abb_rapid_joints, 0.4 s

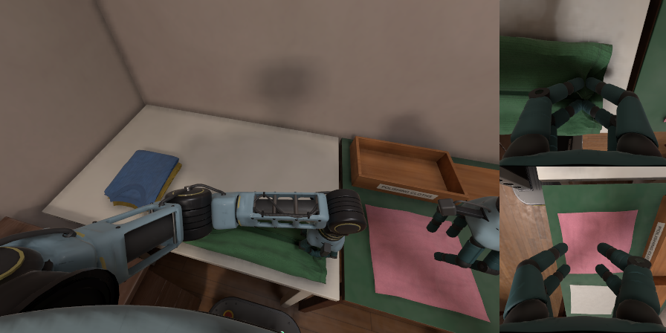R joints 119 90 -114 132 93 -93 44, 345 -327 190, 0 0 -100, 100 -2 0, 40, tips 19 -28 131, 19 28 131, -19 28 131, -19 -28 131. L joints 47 -5 -78 85 45 -99 170, 340 -115 15, 0 0 -100, -2 -100 0, 0, tips 19 11 127, 19 -5 126, -19 -6 126, -19 4 125. Torso joints 681. Base. Head 14 52. Camera 126 16 595, 60 15 -78, 25 -97 0
T_ROB_R: MoveAbsJ [118.8,89.8,-114.1,132.3,93.1,-93.2,43.8], vmax, fine, tool0;
T_ROB_R: g_MoveTo 40.0;
T_ROB_R: Set_thumb [18.8,-28.2,131.2];
T_ROB_R: Set_index [18.6,28.0,130.9];
T_ROB_R: Set_middle [-18.6,27.7,131.2];
T_ROB_R: Set_ring [-18.6,-27.7,131.2];
T_ROB_L: MoveAbsJ [47.4,-5.3,-78.0,84.6,45.3,-98.5,170.3], vmax, fine, tool0;
T_ROB_L: g_MoveTo 0.0;
T_ROB_L: Set_thumb [18.7,10.6,127.1];
T_ROB_L: Set_index [18.6,-5.5,125.9];
T_ROB_L: Set_middle [-18.6,-5.7,125.8];
T_ROB_L: Set_ring [-18.6,4.5,125.1];
Set_torso [680.9];
Set_base [0.0,0.0,0.0];
Set_head [14.3,51.5];

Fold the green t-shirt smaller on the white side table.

T_ROB_R: MoveAbsJ [118.8,89.7,-114.1,132.3,93.1,-93.1,43.8], vmax, fine, tool0;
T_ROB_R: g_MoveTo 40.5;
T_ROB_R: Set_thumb [18.8,-28.6,131.1];
T_ROB_R: Set_index [18.6,28.2,131.6];
T_ROB_R: Set_middle [-18.6,27.8,131.1];
T_ROB_R: Set_ring [-18.6,-27.8,131.2];
T_ROB_L: MoveAbsJ [47.0,-4.1,-78.0,85.6,45.2,-98.4,170.1], vmax, fine, tool0;
T_ROB_L: Set_thumb [18.7,-8.3,118.0];
T_ROB_L: Set_index [18.6,20.1,109.3];
T_ROB_L: Set_middle [-18.6,20.3,109.3];
T_ROB_L: Set_ring [-18.6,-20.0,109.8];
Set_base [-0.1,0.0,0.0];
